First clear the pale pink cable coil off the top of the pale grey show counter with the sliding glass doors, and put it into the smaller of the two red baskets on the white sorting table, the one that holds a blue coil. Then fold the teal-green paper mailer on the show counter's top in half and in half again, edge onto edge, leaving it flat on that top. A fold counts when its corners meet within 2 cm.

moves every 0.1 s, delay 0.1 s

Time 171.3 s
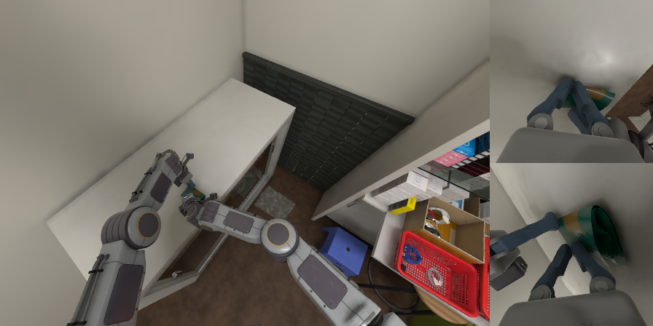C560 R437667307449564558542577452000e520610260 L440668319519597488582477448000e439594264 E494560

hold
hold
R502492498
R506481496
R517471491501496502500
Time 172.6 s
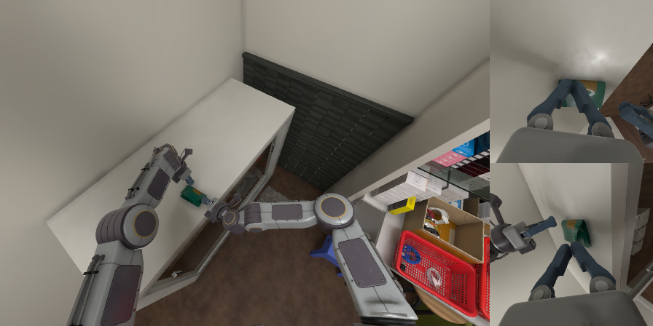C560 R460657299431551552541586469000e555604275 L441661320519597488583477448000e439589264 E494560

hold
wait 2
L500500500
R500499500 L500499500
Re502503501 Le499500500
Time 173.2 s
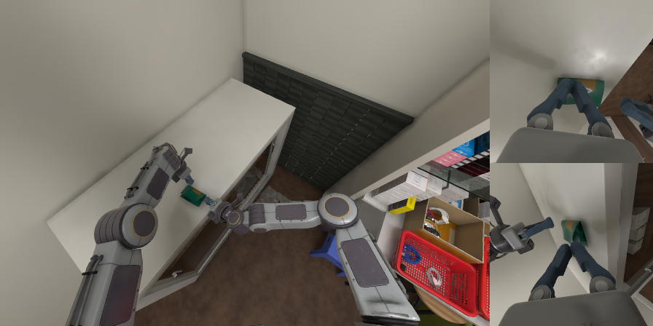C560 R461657299430550551540587470000e557604275 L441661320519597488582477448000e439589264 E494560

Re503506501 Le498501500
Re503508502 Le498503499
Re503509502 Le498504499
Re503510502 Le499505499
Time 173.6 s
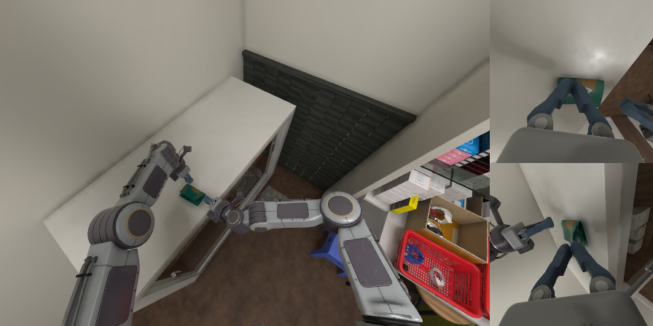C561 R467653295430550552540587470000e562601271 L446656316519597488582477448000e444585260 E494560

Re503511502 Le499506499
Re503512502 Le499507498
Re503512502 Le500509498
Re502512502 Le500509498
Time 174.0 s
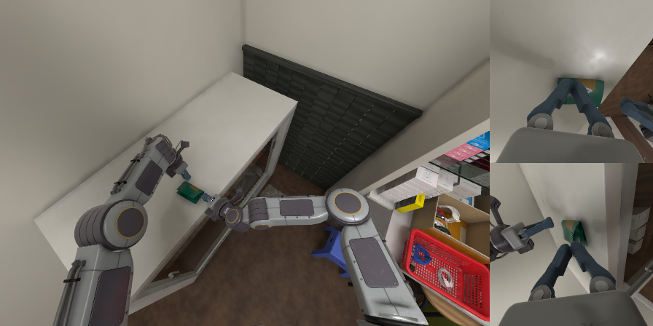C560 R461651295431550552540587470000e558604271 L440654316519597488582477447000e437585260 E494560

Re501511501 Le501509498
Re501509501 L500501500e501509498
R500501500e500508501 Le501508498
Re500507500
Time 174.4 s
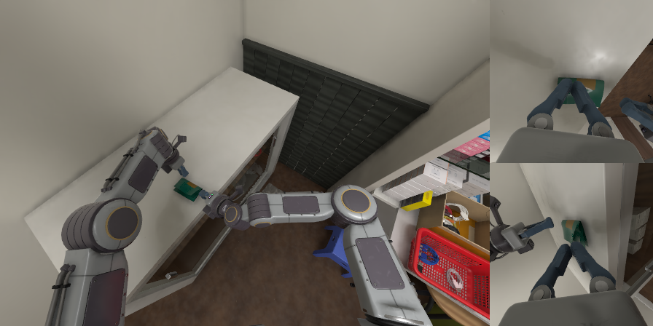C560 R462638300431550552539587469000e559595276 L442642321519597488582477447000e439576264 E494560

hold
hold
hold
R496503509500496500500 L498499498505499499510
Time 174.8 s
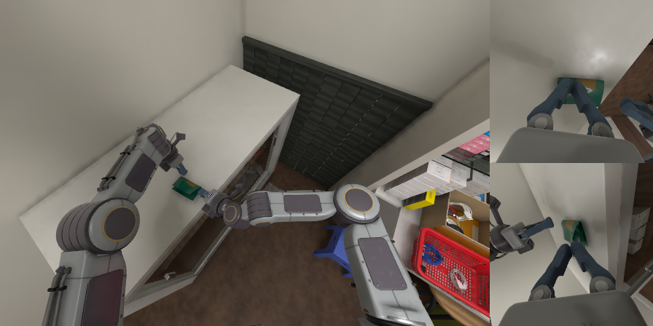C561 R466639295431550552540587469000e564597271 L446643317519597488582477447000e443578259 E494560

R493506519500493500500 L496496496509498499508
R490508527501490500500 L494492493515496499500
R488509531501489500500 L493489491518496499506
R485511530501490500500 L494488489521496499500
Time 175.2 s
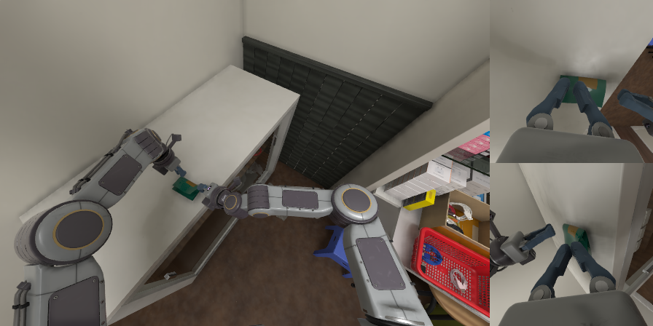C561 R464641302427550547542587473000e563597271 L444642315520598500583483447006e436571256 E494560

R481512528500492500500 L495488488521495498506
R477513524500494500500 L496490487522495497500e448492463
R475513519 L496492486521495495505
R479514512 L497495484521495493500
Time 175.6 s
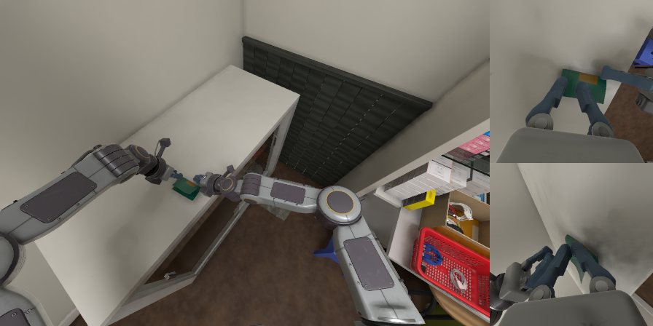C561 R457645312423550540545587477000e556599271 L442638311522594526586494449014e418563244 E494560

R485513505 L499497482520495491505
R493510501 L502501480519495490500
L504504479518495488505
L505506478517495487500
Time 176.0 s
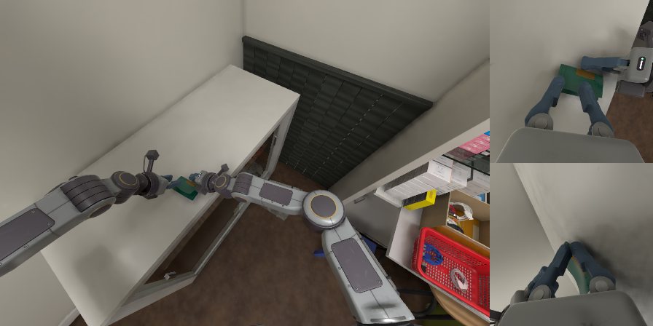C561 R452649314423550539545587478000e548602270 L442637305529583549588497453023e402566231 E494560

L505507478517496486505
L505508478517496486500
L505509480516496487500
L506510489514497489500
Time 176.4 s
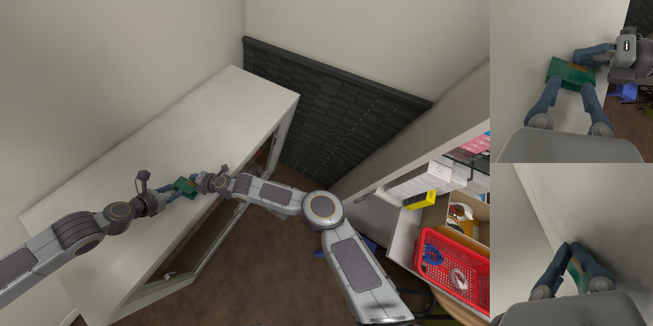C561 R452649314423550539545587478000e548602270 L444639297538565566590492457030e391577218 E494560

L507511499510498492500
L507511506507499496500
L506510509504500498500
L504509508503502501500
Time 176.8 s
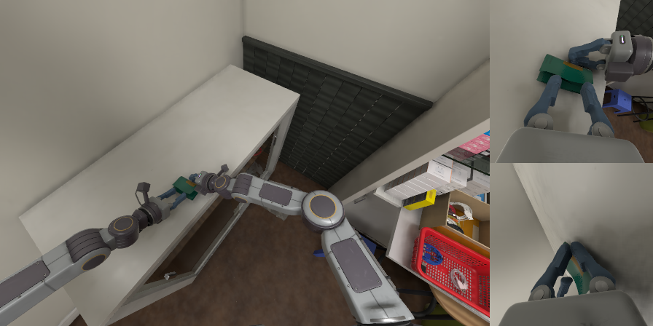C561 R452649314423550540545587478000e548602270 L446643297541553574590489458030e388585216 E494560

L503508506502503503500
L502509503503503504500
L502509502502503504500
L501506501502502503500
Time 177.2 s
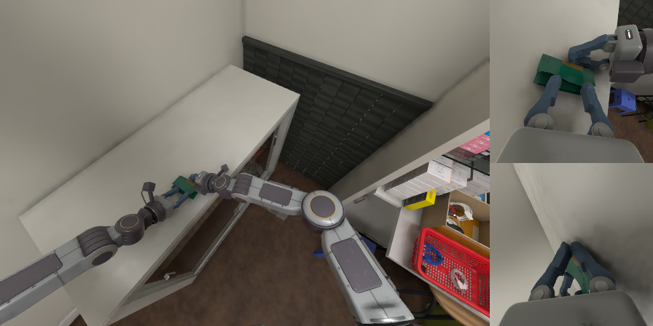C561 R452649314423550540545587477000e548602269 L447646299542553574589494455031e390585219 E494560

hold
hold
hold
L500503500501501501500
L500505501501502503500
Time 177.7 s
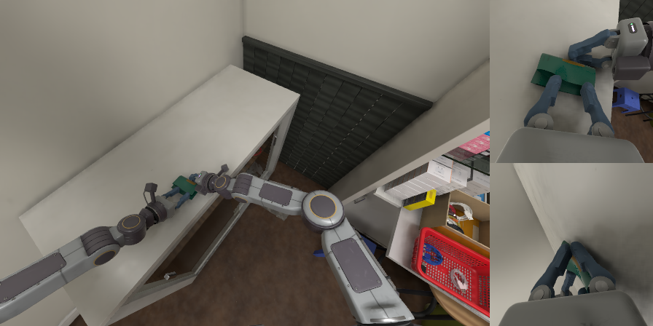C561 R452649314423550540545587478000e548602270 L447647299541553574589495454031e390585219 E494560

L500507501501503503500
L500507502501502503500
L500507501
R499499500 L500506501501501501500
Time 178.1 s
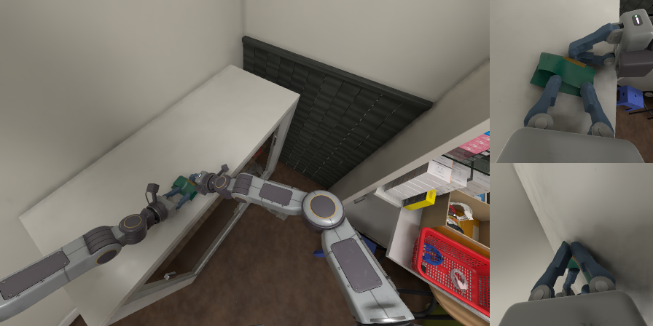C561 R452649314423550540545587478000e548602269 L447649299542553574587499451030e390585221 E494560

R500492502 L500504500
R499484502
R496480497
R492482490
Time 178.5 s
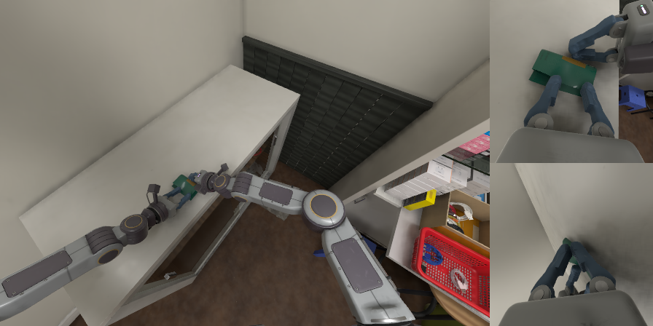C561 R452646314423550540545587478000e548600270 L447649299542552574587500451031e390586221 E494560

R489490484
R489497482
R492501487
R496501493
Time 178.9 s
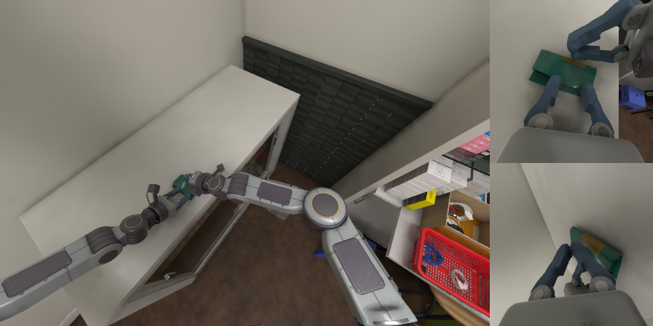C561 R449643310423550540545587478000e547598270 L447649299542552574587500451031e390586221 E494560

hold
hold
hold
R501502500500504500500
R501504501500507500500
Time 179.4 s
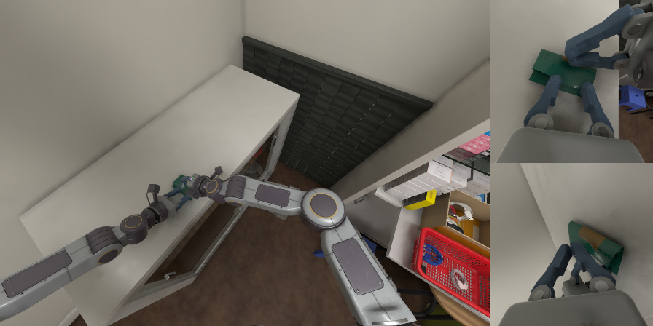C561 R448643308423550540545587478000e546598270 L447649299542552574587500451031e390586221 E494560

R500506501500510500500
R500507502500510500500
R501508502500507500500
R502509503500504500500
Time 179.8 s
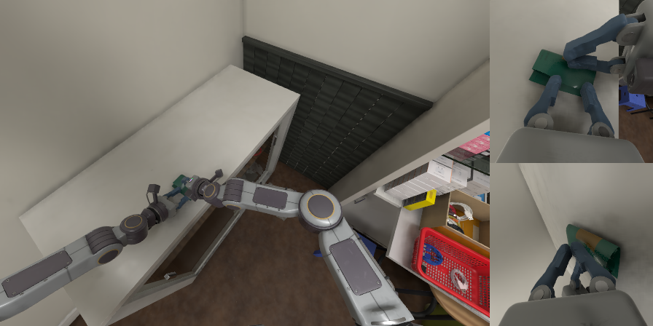C561 R448645309428550548542587473000e545600269 L447649299542552574587500451031e390586221 E494560

R502510503
R502510502
R502510502
R502510502
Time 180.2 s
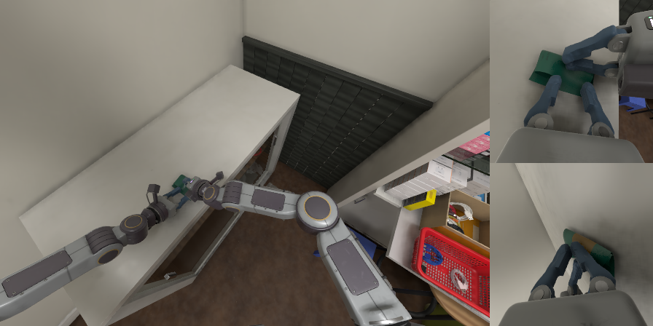C561 R448647309428550549541587472000e544601269 L447649300542552574587500451031e390586221 E494560

R503509502
hold
hold
hold
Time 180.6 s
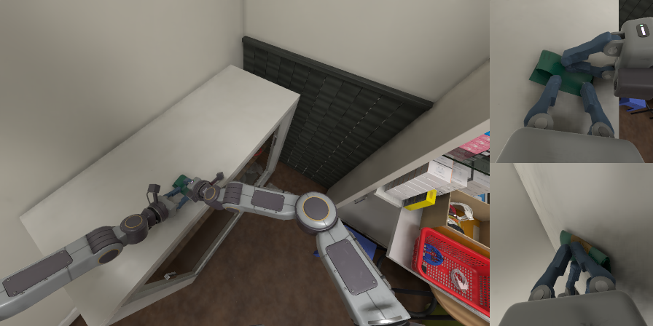C561 R448648310428549549541587472000e544602268 L447649300542552574587500450031e391586221 E494560

L498499499499503500504
L495493499499507501510
L494486500499508501500
L494481503500506500516
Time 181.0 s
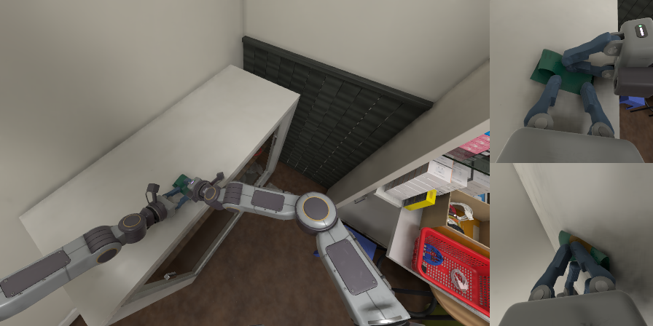C561 R448649310428549549541587472000e544602268 L447649299545552572585500447030e390586220 E494560

L498483507
L502487510500502500508
L505496510
L506504509
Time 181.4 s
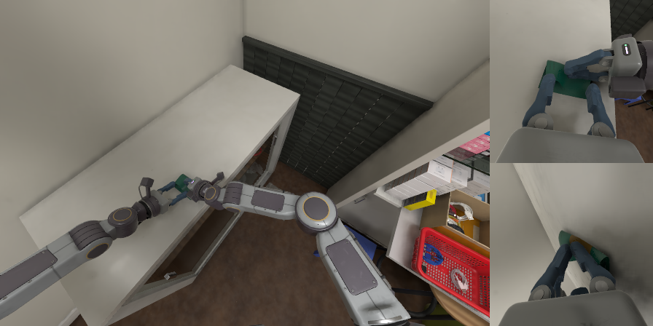C561 R448649310428549549541587472000e544602269 L445643301549553570582500443050e390583219 E494560

L504511505
L502514503500500500504
L501515500
L501515500
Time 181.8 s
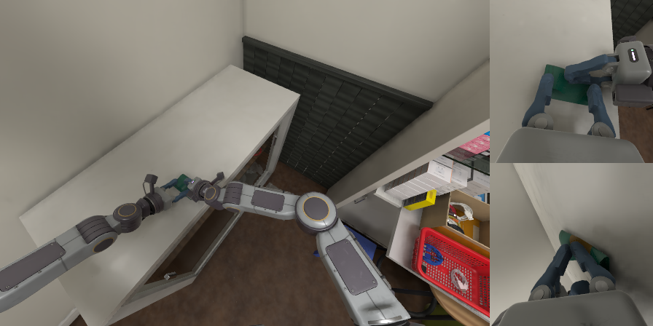C561 R448649310428549549541587472000e544602268 L446645304549553570582500442054e391583223 E494560

L501512500
L500509500
hold
L500504499
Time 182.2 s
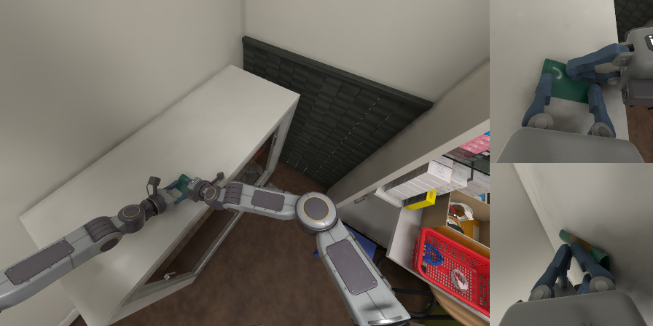C561 R448649310429549549541587472000e544602269 L447649304549553570582501442054e392585224 E494560

hold
hold
R502500501500497499500
R502497501500494499500
R504497504500490499500
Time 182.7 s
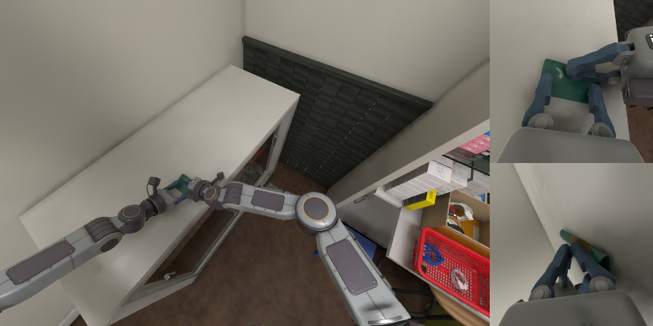C561 R448649310428550549541587472000e544602269 L447649304549552570582500442054e392585224 E494560

R504498506499488499500
R505500507499487499500
R505500507499488499500
R504502506500490499500
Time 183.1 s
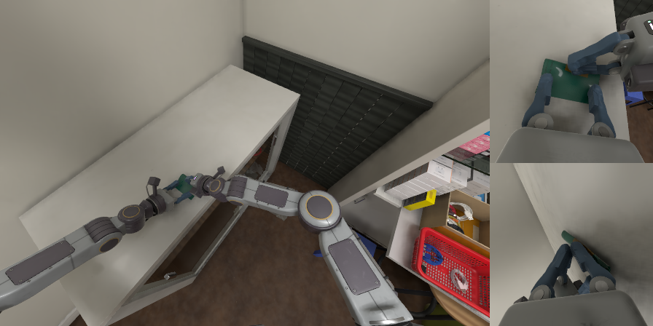C561 R450648312423551538546586478000e546600269 L447649304549552570582500442054e392585224 E494560

R504504504500493500500
R502506502500496500500
R502506501
R501505500
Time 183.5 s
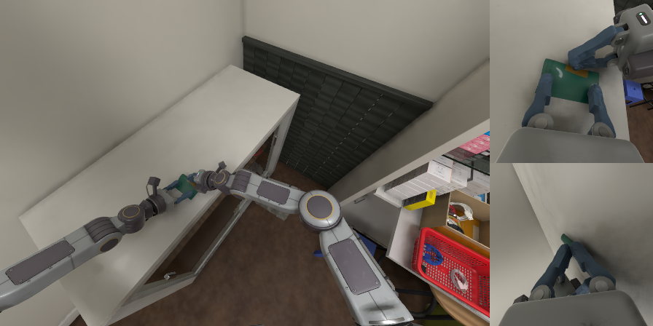C561 R451649314420551531548586482000e546601269 L447649304549552570582500442054e392585224 E494560

hold
hold
R495498499
R489494500
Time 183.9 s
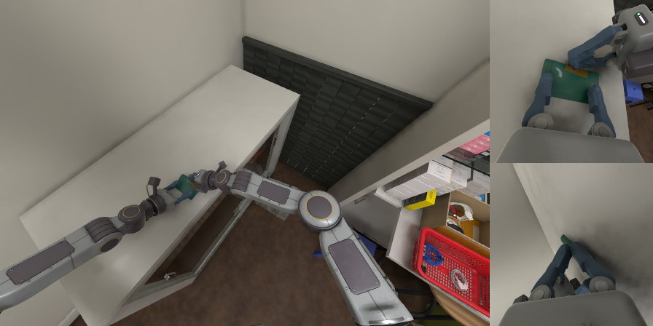C561 R451649314420551531548586482000e546601269 L447649304549552570582500442054e392585224 E494560

R485494503
R485497506
R492502507500500500500
R498506506
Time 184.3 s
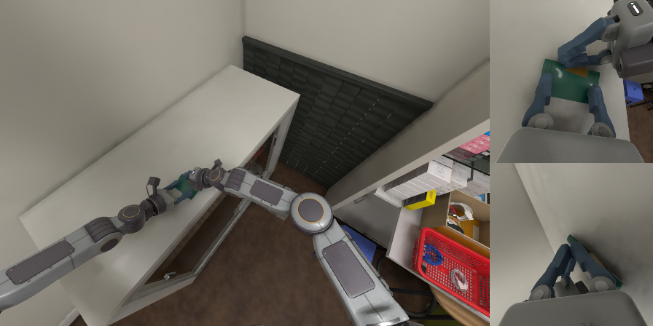C561 R446647315420551531548586482000e541600268 L446649304549552570582500442054e392585224 E494560

R501508505 L501504498499500500500
R501509504
hold
R500506502500500499500
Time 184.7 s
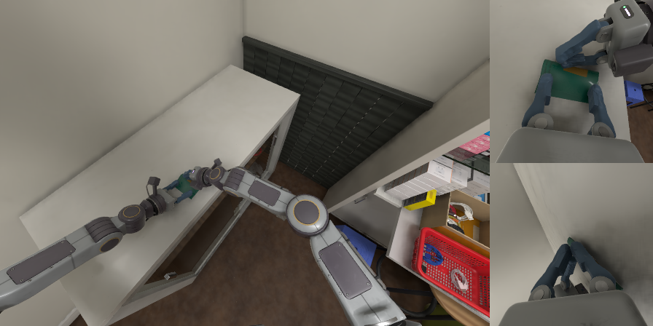C561 R446649316419551530548586482000e539602267 L446649305549552570582500443054e392585224 E494560

R496499501500498499500
R491494502500497499500
R487495504
R487498505
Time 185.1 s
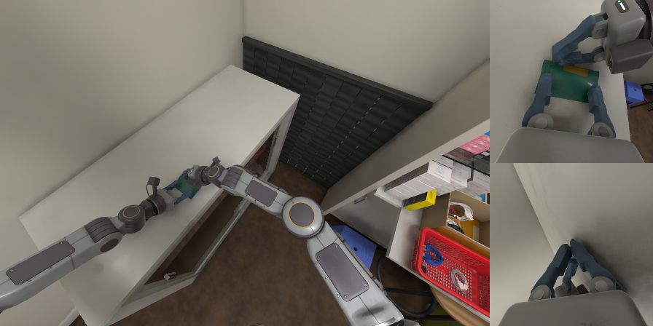C561 R444648317419552528549586483000e536602266 L446649304549552570582500443054e392585224 E494560

R493503507
R499506507
R502508504
R502508502501500500500
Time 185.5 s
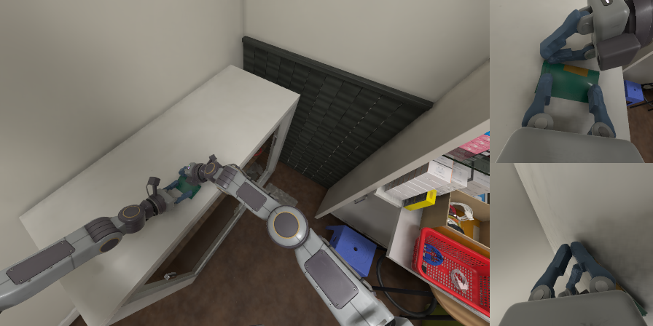C561 R442648320419552528549586483000e528603261 L446649304549552570582500443054e392585224 E494560

hold
hold
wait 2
R500500497499499500500
R500496496499498500500
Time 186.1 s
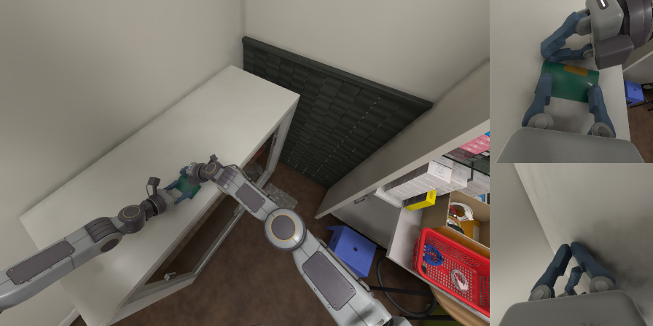C561 R442649320419551528549586484000e527605260 L446649304549552570582500443054e392585224 E494560

R499495494500497500500
R499497493
R500502495500498500500
R501506497
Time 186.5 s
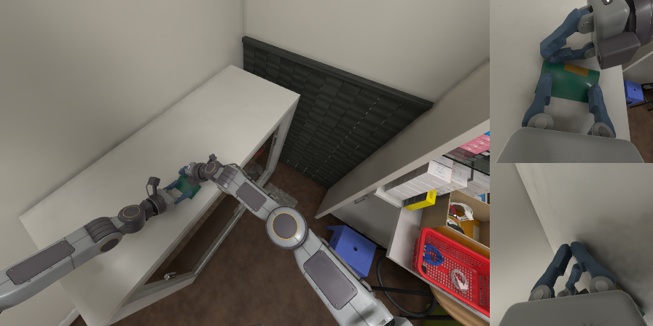C561 R442648319418551526549586485000e528603261 L446649304549552570582500443054e392585224 E494560

R501507498
R501507499
hold
hold
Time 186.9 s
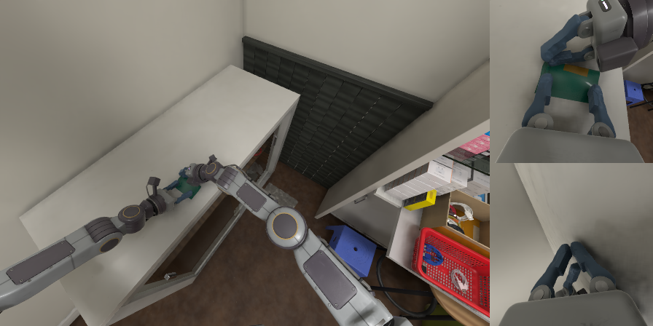C561 R442649319418551525549586486000e528604261 L446649304549552570582500443054e392585224 E494560

R503501497500501499500
R506497494500503499500
R513496490500505499500e536493519
R519497486500506500500
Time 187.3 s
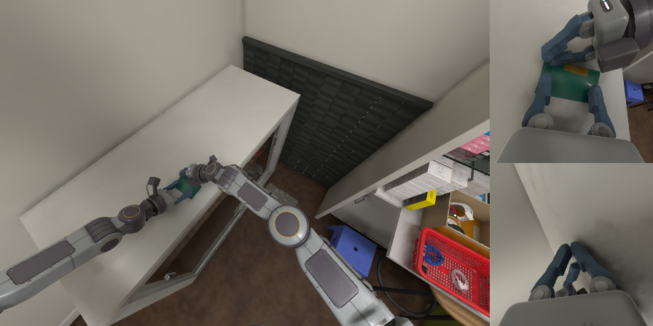C561 R442649318418551526549586485000e530603262 L446649304549552570582500443054e392585224 E494560

R518500488500505500500
R513505493
R506507497
R503507499
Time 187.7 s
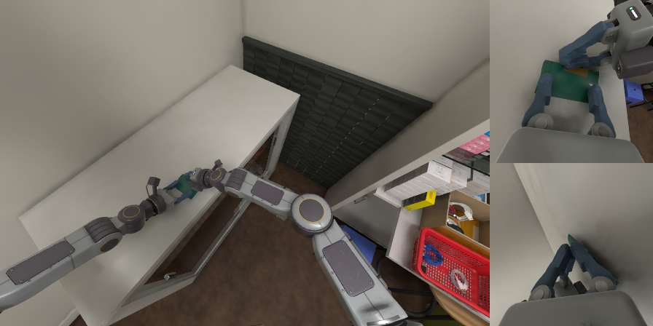C561 R448649315420551531548586482000e542603268 L446649304549552570582500443054e392585224 E494560

hold
R502504498
R504499496
R506494493
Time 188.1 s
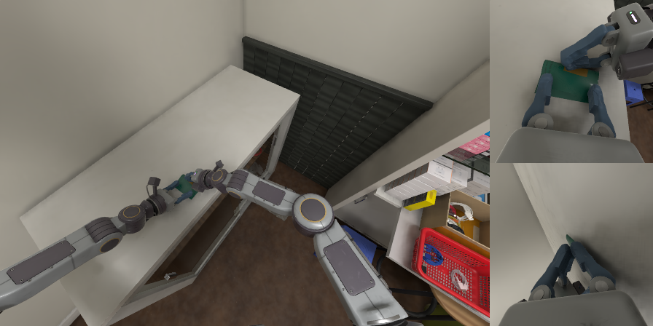C561 R448649314420551531547586482000e543603268 L446649304549552570582500443054e392585224 E494560

R510493487
R513495485
R512500488
R509504495
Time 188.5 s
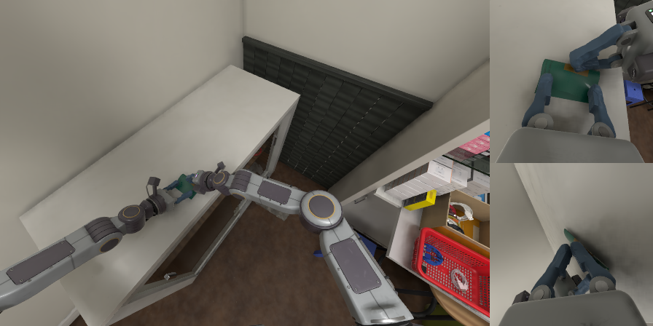C561 R451647311420551531548586482000e548601269 L446649304549552570582500443054e392585224 E494560

R505507501
R504508503
R503508502
R502506501
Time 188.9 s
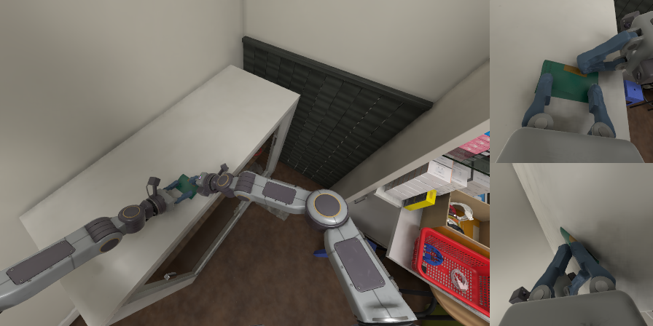C561 R453649311420551531548586482000e550602270 L446649304549552570582500443054e392585224 E494560

hold
R502504500
R502499498
R503494495 L501504498
R505492491
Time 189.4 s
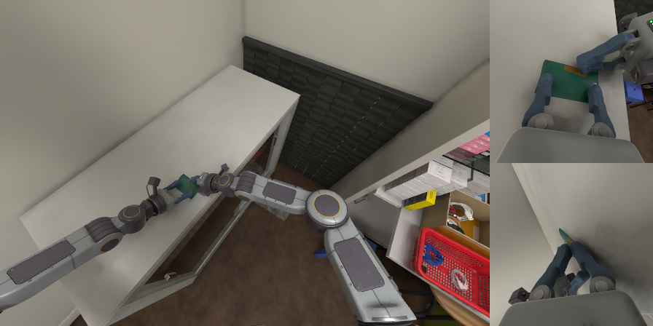C561 R453649311420551531548586482000e551602270 L446649304549552570582500443054e392585224 E494560

R507493488
R507499491
R506505496
R505508501
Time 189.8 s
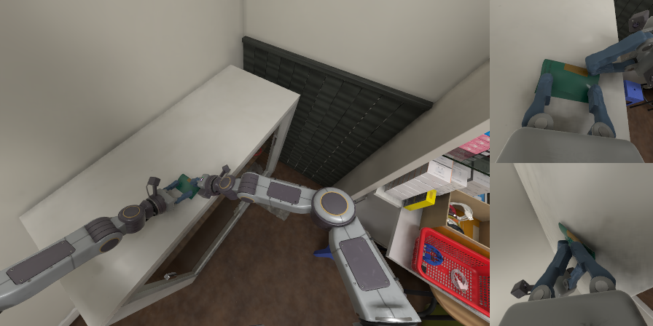C561 R455647308420551531548586482000e554601271 L446649304549552570582500443054e392585224 E494560

R505509504
R504507503
R502506501
hold
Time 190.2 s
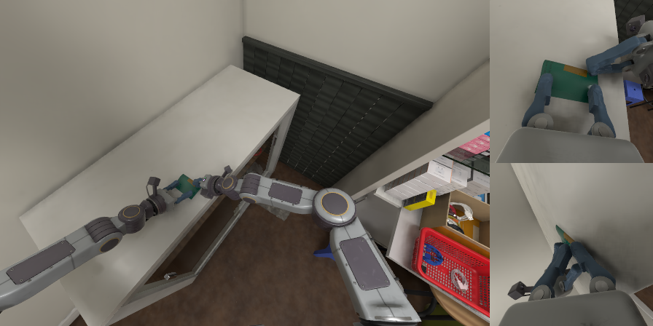C561 R456649309420551531548586482000e555602270 L446649304549552570582500443054e392585224 E494560

R501504499
R502499498
R503494495
R504492491
